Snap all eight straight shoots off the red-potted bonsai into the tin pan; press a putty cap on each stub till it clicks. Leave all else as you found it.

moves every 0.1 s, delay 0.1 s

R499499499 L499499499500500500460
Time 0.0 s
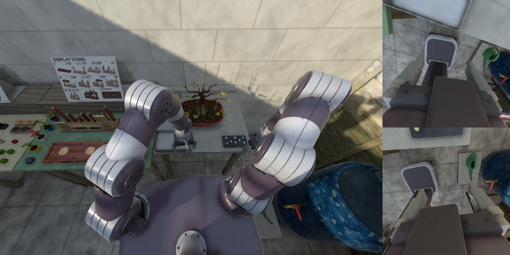C556 R584679331500600501599500514094e570556309 L492680335500600501599500514094e476561307

R494498500 L498491500504503498460
R487497501502501499500 L496479502510507495460
R481495500503501498500 L494471503514509494473
R479495500503501498500 L493470503516510494500
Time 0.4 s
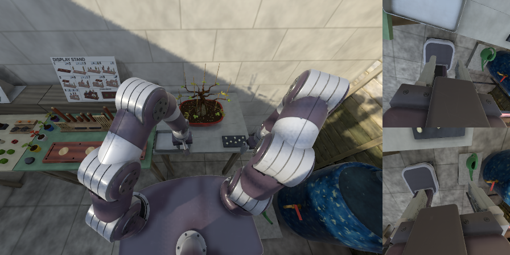C556 R581678331501600502599499513094e568556309 L491674336505599509600494507031e474557304

R479495501502500499500 L494473504517511495500
R480496502502500500500 L494475505517511496500
R481496502503500500500 L494480505516510497500
R480496502503501499500 L494484504517509497500
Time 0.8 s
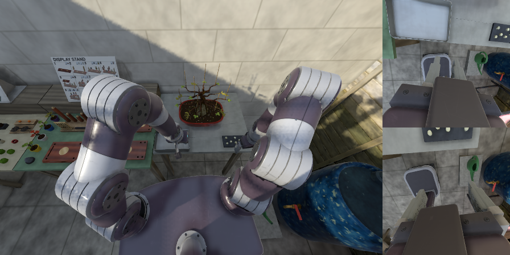C556 R573677332503600505599497513094e563553309 L489663338515594531599487490028e467548294

R479496502503500499500 L493490504518509498500
R479495502503500500500 L492495503518509499500
R479496502503500501500 L492499503518508500500
R479496503503499500500 L494501503518508500500
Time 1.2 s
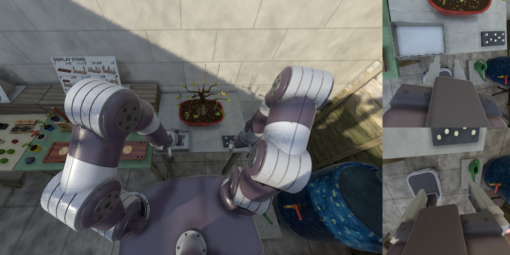C556 R565675333504599509599495512094e557552308 L486660340523583551596490474028e464547290

R480496502503499500500 L494503503518507501500
R481496502e486500490 L494504503517506501500e505519519
R486497501502500500500e491501493 L495503502512504501500e504516515
hold
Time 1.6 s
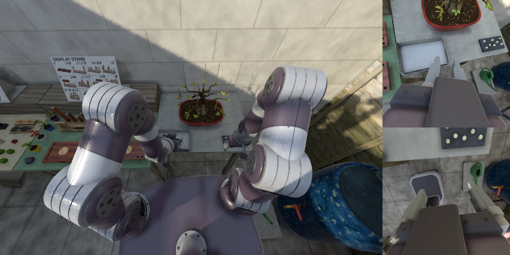C556 R558673334503599513599495513094e551550306 L484661342528569567593499463028e465552295

hold
hold
L500500499
hold
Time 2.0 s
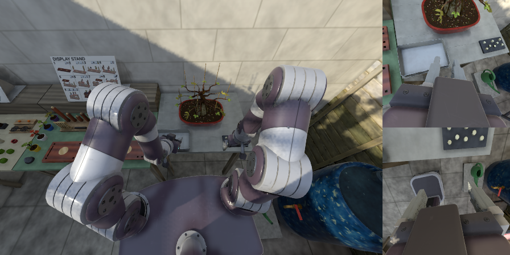C556 R557673334503599514599495513094e550550306 L484661342528567569593500462028e465554297

hold
L499499498
hold
hold
hold
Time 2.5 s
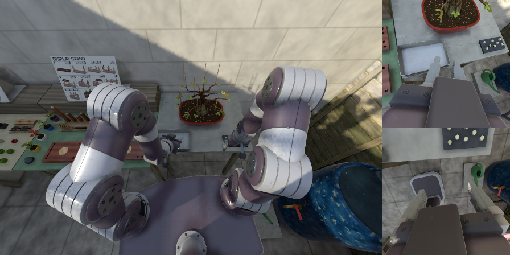C556 R557673334503599514599495513094e550550306 L484661342528567569593500462028e465554297

B504498499
B515494495
B529488491
B541483487
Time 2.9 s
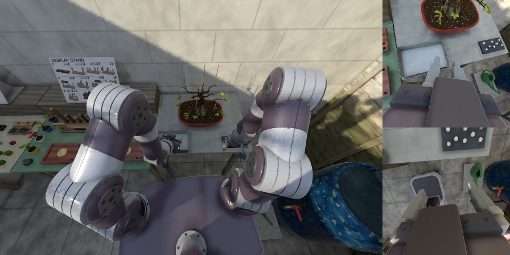C556 R557672336503599515599495513094e550550307 L484660343528567569593500462028e465554298

B550478484
B554476483
R500500500 B554477483
B548480485
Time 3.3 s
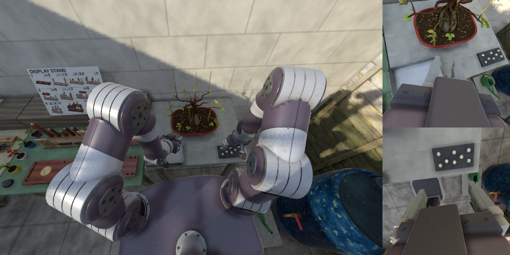C556 R557673334503599514599495513094e549550302 L484661341528567568593499462028e464554293

L499498496501500500500 B539484488
B526489492
hold
hold
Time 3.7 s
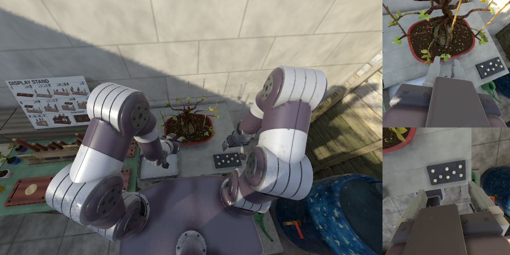C557 R556673333503599514599495513094e549550302 L483661340528567569593500462028e464554294

hold
hold
hold
L500501503
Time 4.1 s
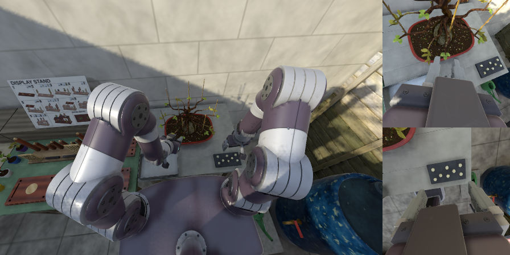C556 R557672335503599514599495513094e550550306 L484661342528567569593500462028e466554298

hold
hold
hold
L505505515
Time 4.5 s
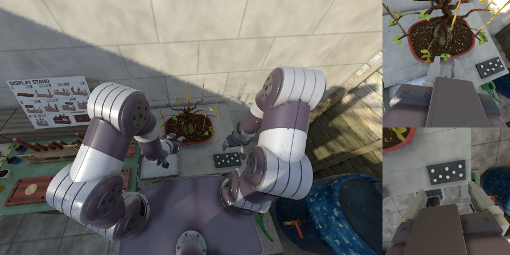C556 R556673334503599514599495513094e550550305 L484661341528567569593500462028e465554297

L511512532
L513513537
L512510533500500500490
L509505525
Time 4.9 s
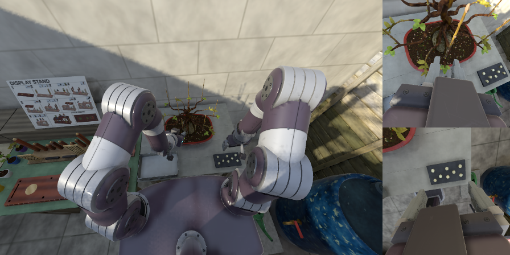C556 R557673334503599514599495513094e550550305 L488665353528567569593500462026e467558302

L506502517
L503499509
hold
hold
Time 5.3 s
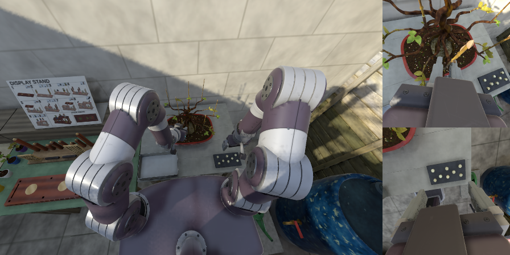C556 R557673334503599514599495513094e550550305 L491666360528567569593500462018e468561306

L499499499500499500482
hold
hold
hold
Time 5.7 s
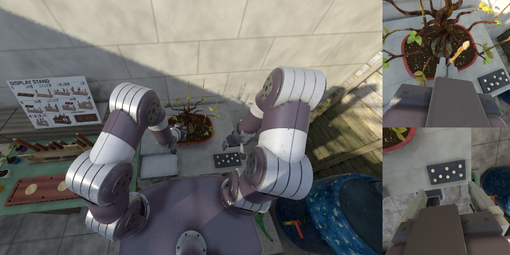C556 R556673334503599514599495513094e550550305 L491666360527567569593500463006e468561306

L499499499500499499500
L498499499498495495500
L496499500496489490500
L494499500495486487500
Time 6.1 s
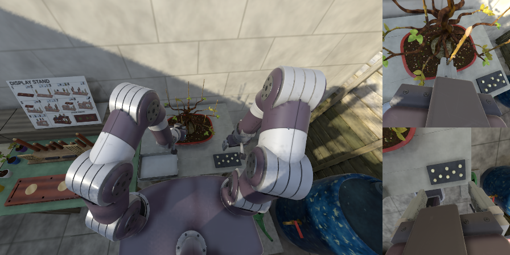C556 R556673334503599514599495513094e550550305 L490666360527567569594495468002e468561306

L493500501496486487500
L493500501496486487500
L492500501495485487500
L493500500495485486500
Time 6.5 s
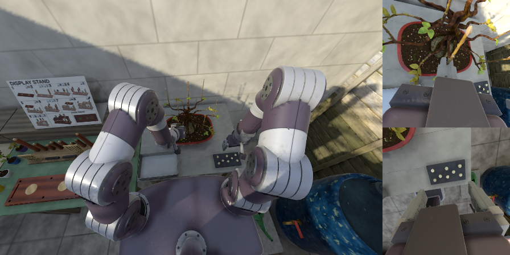C556 R556673334503599514599495513094e550550305 L488667361526567570596475488002e467561307

L495500500495486486500
L496501499495486487500
L496501499495486487500
L495500499496486487500
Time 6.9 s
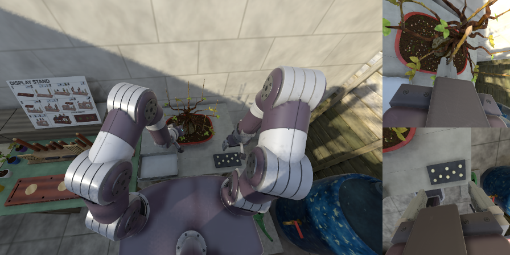C556 R557673334503599514599495513094e550550305 L487667361525567570589456510002e467562307

L495500499496486487500
L495501498496486486500
L496501498496486486500
L496501498496487487500
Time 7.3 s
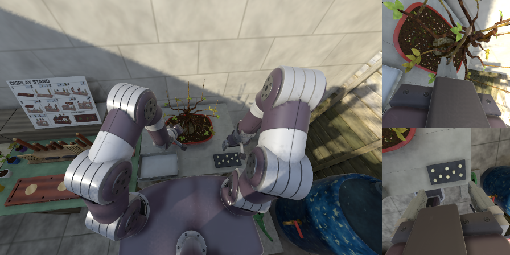C556 R557673334503599514599495513094e550550305 L485668361524567570575441530002e466562307

L496501498496487487500
L496501498496486486500
L495502495495487487500
L491503481492490492500
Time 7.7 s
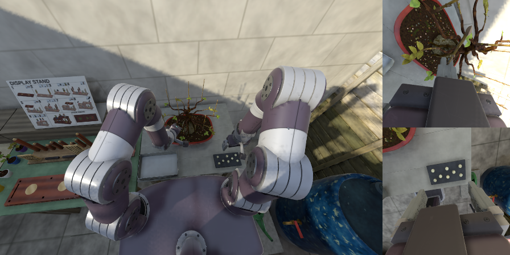C556 R557673334503599514599495513094e550550305 L483669361523567571554431547002e466563308

L487505465489493497500
L484514456486496501500
L484525455483498504500
L484533456482499505500
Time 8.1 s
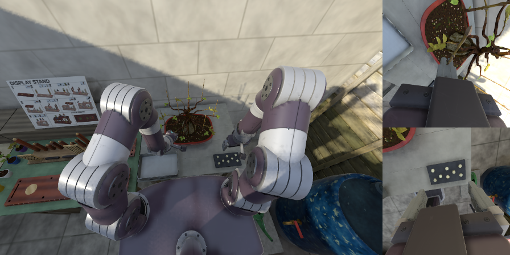C556 R557673334503599514599495513094e550550305 L478673347519577561547438563002e464560306

L484536457482499506500
L485536459482500506500
L486534460482500505500
L486531462482499505500
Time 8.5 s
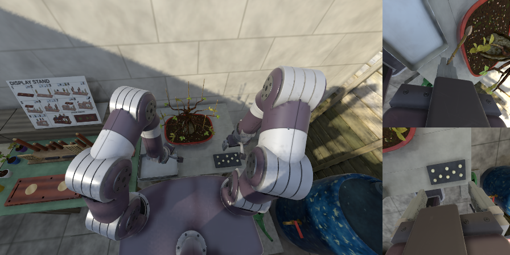C556 R557673334503599514599495513094e550550305 L472688330512591539551460577002e465566309

L487529466483499505500
L491531474487499504500
L494533483491500503500
L497522491496500501500
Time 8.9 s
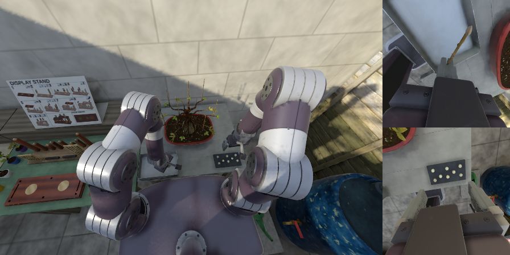C556 R557673334503599514599495513094e550550305 L467702318505598519551481584002e466575316

hold
hold
hold
hold
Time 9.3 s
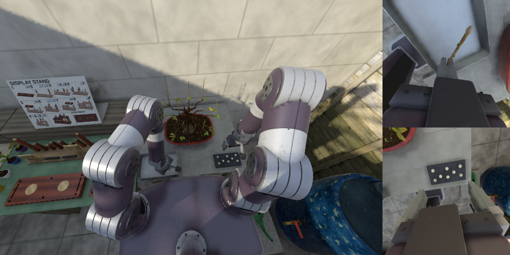C556 R557673334503599514599495513094e550550305 L467706317505598517551483584002e466581318

hold
hold
L500499500
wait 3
L499517499
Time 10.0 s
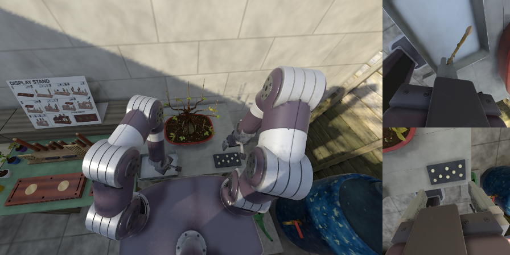C556 R557673334503599514599495513094e550550305 L467706317505598517551483584002e466581318

L499532499
L499532500
L499521500500501500524
L499510499
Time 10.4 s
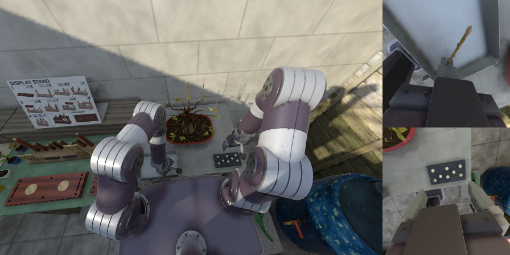C556 R557673334503599514599495513094e550550305 L467716317505598517551483584002e467591321

L499503498
hold
L500496500
L500477501501500500500
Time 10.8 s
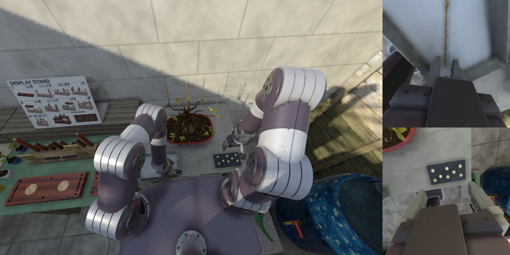C556 R557673334503599514599495513094e550550305 L466718317505599516552483584026e467594322

L499457503502502500500
L498449509505507501500
L497451515507511502500
L497456519509514502500
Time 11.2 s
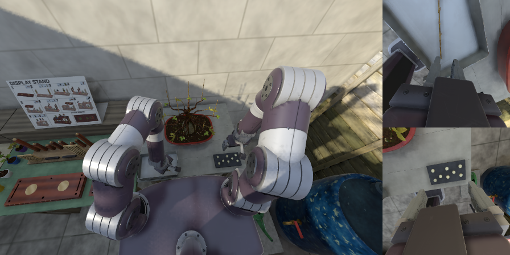C556 R557673334503599514599495513094e550550305 L466704319505598520556481581026e465580317

L496461521510515503500
L496465522511516504500
L496467521510516505500
L496470521510515505500
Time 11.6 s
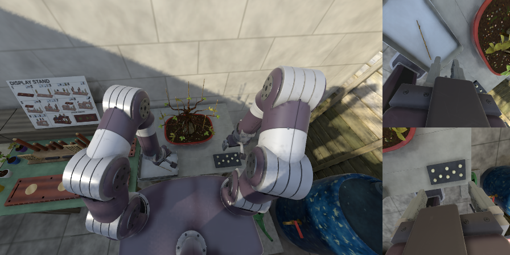C556 R557673334503599514599495513094e550550305 L465687328507594532572473564026e460564309

L496472521511515505500
L496475521511515506500
L496478520511514507500
L496481519511514508500e497491495
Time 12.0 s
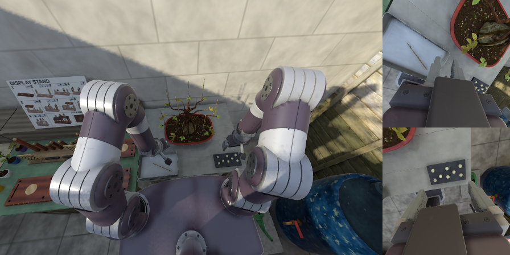C556 R557673334503599514599495513094e550550305 L464676337509589544586471542026e457556303

L496482519511514508500e497493497
L496485520510513509500
L496487520510513509500
L496489519511513510500
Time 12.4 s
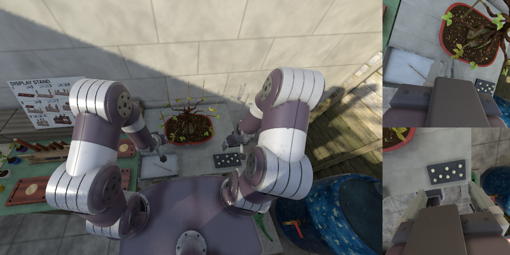C556 R557673334503599514599495513094e550550306 L462669345508583556595477520026e455554301

L496491518511512510500
L497493519511512510500
L497493521510511510500
L498494524510508509500
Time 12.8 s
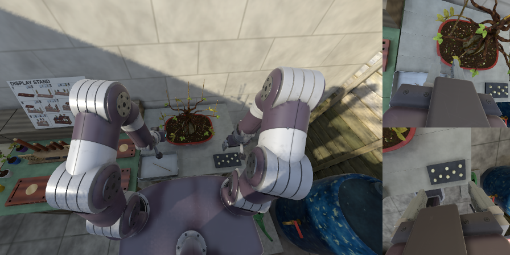C556 R557673334503599514599495513094e550550305 L461665354508575566599490499026e454555302

L499496525509506506500
L500497517506503503500
hold
hold
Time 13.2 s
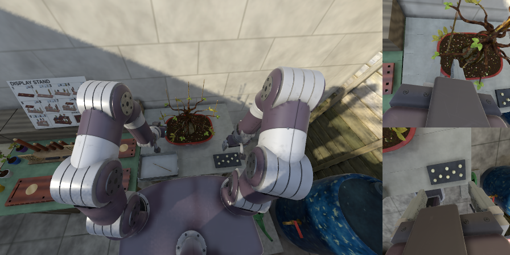C556 R557673334503599514599495513094e550550305 L460664363508567574599500489026e454558305

hold
hold
hold
hold
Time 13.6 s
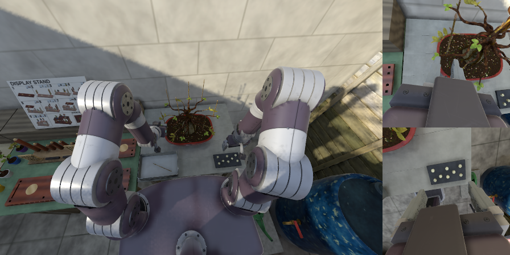C556 R557673334503599514599495513094e550550305 L460664363508567574599500489026e454558306

hold
L502501513
L504502528500500500492
L504502530
L502500523
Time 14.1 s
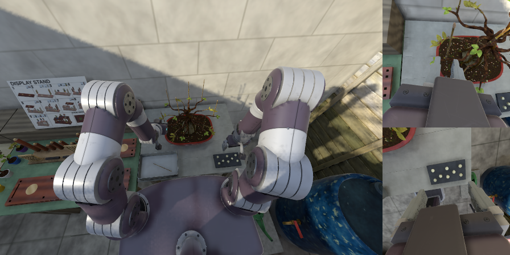C556 R557673334503599514599495513094e550550306 L461664369508567574599500489019e454560308

L501500511
hold
hold
L499499499500500500482
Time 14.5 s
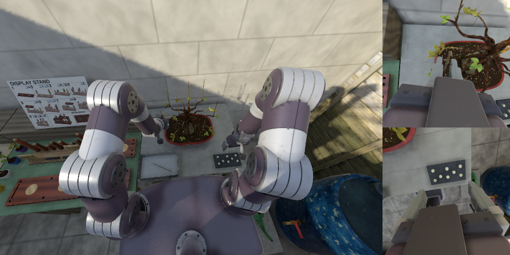C556 R557673334503599514599495513094e550550305 L462665375508567574599500489018e455561310

hold
hold
hold
L499499499500499499500
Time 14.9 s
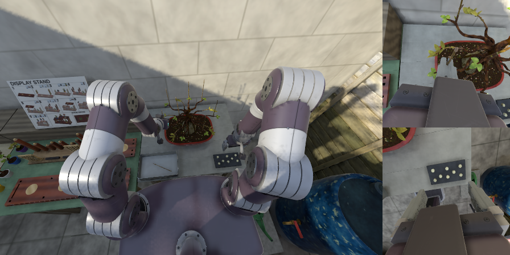C556 R557673334503599514599495513094e550550305 L462665375508567574599500489002e454561310

L498499500500495494500
L496499500500489489500
L495499500499486487500
L494500500499486487500
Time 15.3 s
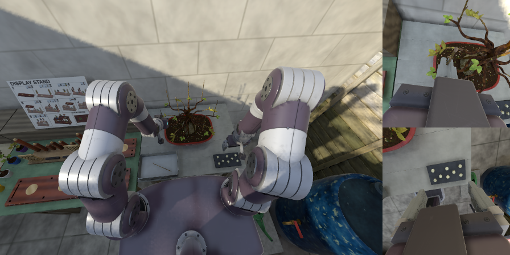C556 R557673334503599514599495513094e550550305 L462665375508567574600491497002e454561310

L493500499499486486500
L492500499499485486500
L492500499499485486500
L491500499499485486500
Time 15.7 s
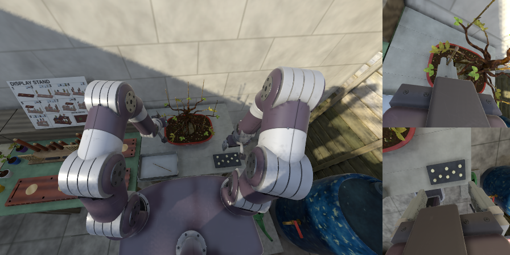C556 R556673334503599514599495513094e550550305 L460665375508567574595472516003e453561310

L491501499499485486500
L490501499499484486500
L490501499499484487500
L489501499499484487500
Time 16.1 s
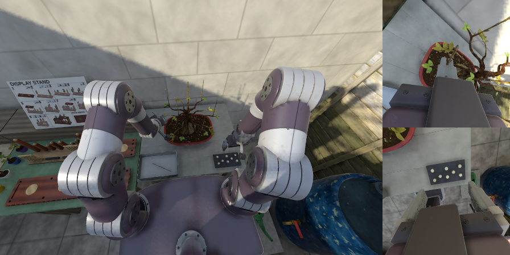C556 R556673334503599514599495513094e549550305 L458665375507567574582454534002e451562310

L489501498500484486500
L488502498500484486500
L488502498499484486500
L488502498499484486500
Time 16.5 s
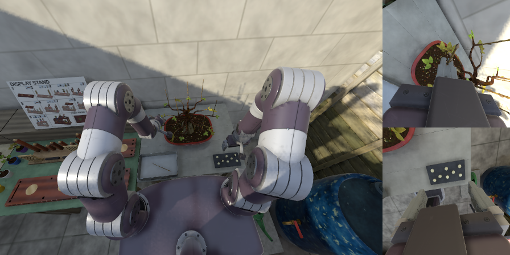C556 R556673334503599514599495513094e549550305 L457666374506567574562439549002e450562311

L487502497499484486500
L487502494499484487500
L491505478495487491500
L496509459490493495500
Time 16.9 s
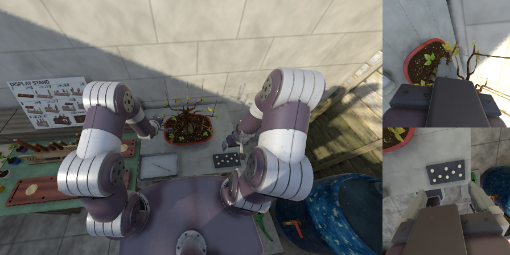C556 R556673334503599514599495513094e548550305 L455667374505567574538430561002e449563311

L501521441484499498500
L506535432479504500500
L510549436476505503500
L498499509501499500500 B500500500
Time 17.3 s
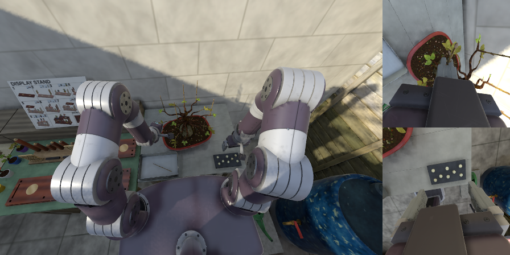C556 R556673334503599514599495513094e550550306 L458668360506574567531435569003e452559307

L498498512
hold
hold
L499498509503499499500
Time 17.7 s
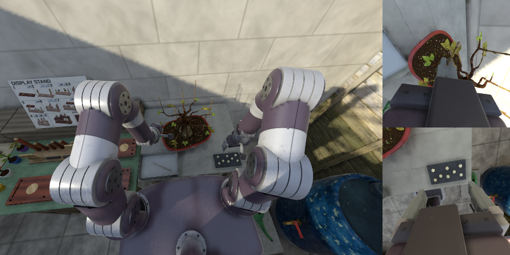C556 R557673335503599514599495513094e550550306 L457668360505575566532436570003e452558306

hold
L499499509506498497500
L498499508512495494500
L497499508517493492500
